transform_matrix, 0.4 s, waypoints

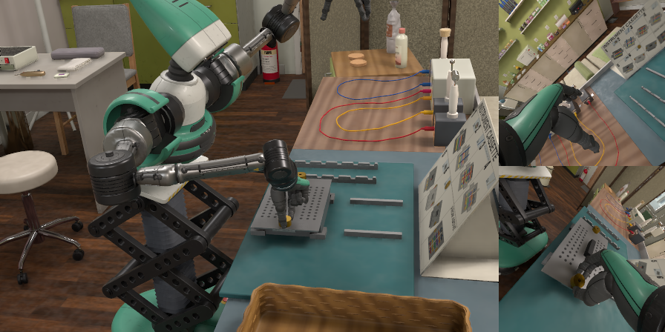R 475 -269 71, 1 -1 -100, -14 99 -1, 22, tips 15 27 124, 24 65 125, 5 63 125, -10 41 58, -21 40 52. L 480 281 410, 0 0 -100, -100 0 0, 96, tips 15 12 123, 21 -106 124, 4 -106 125, -13 -107 122, -28 -104 102. Base. Camera 893 -1366 765, -37 82 -43, 92 38 -8
right matrix: -0.990 -0.143 0.008 0.475 -0.143 0.990 -0.007 -0.269 -0.007 -0.008 -1.000 0.071; gripper: 0.022; thumb: 0.015 0.027 0.124; index: 0.024 0.065 0.125; middle: 0.005 0.063 0.125; ring: -0.010 0.041 0.058; little: -0.021 0.040 0.052
left matrix: 0.001 -1.000 0.000 0.480 -1.000 -0.001 -0.001 0.281 0.001 0.000 -1.000 0.410; gripper: 0.096; thumb: 0.015 0.012 0.123; index: 0.021 -0.106 0.124; middle: 0.004 -0.106 0.125; ring: -0.013 -0.107 0.122; little: -0.028 -0.104 0.102
base: 0.000 0.000 0.000

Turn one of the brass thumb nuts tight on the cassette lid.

right matrix: -0.713 0.701 0.008 0.475 0.701 0.713 -0.008 -0.271 -0.011 0.000 -1.000 0.071; gripper: 0.008; thumb: 0.017 0.045 0.119; index: 0.022 0.053 0.122; middle: 0.005 0.053 0.121; ring: -0.010 0.041 0.057; little: -0.021 0.041 0.052
left matrix: 0.001 -1.000 0.000 0.480 -1.000 -0.001 -0.001 0.280 0.001 0.000 -1.000 0.409
base: 0.000 0.000 -0.001
